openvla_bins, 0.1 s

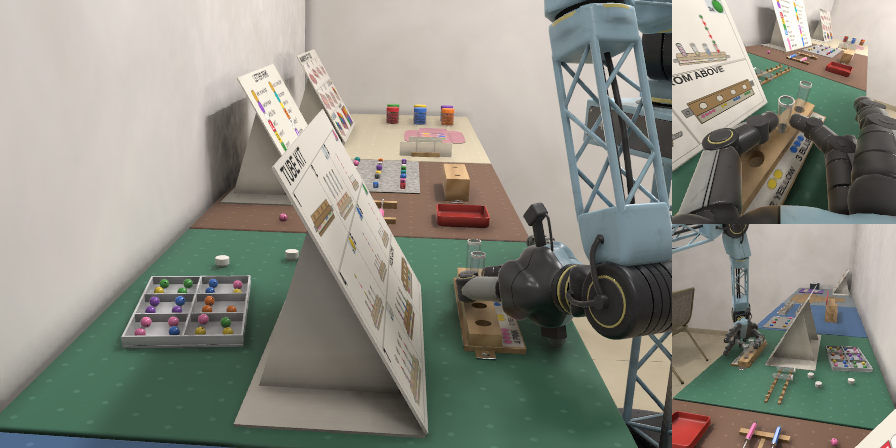R 203 73 1062, -41 -2 91, 90 -17 40, 13, tips 0 -19 175, 30 99 175, 0 17 177, -30 99 175. Base. Camera 402, 1 -96 -27

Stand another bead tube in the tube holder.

128 128 128 128 128 128 1 128 127 128 128 127 128 128 129 129 128 128 128 128 128 128
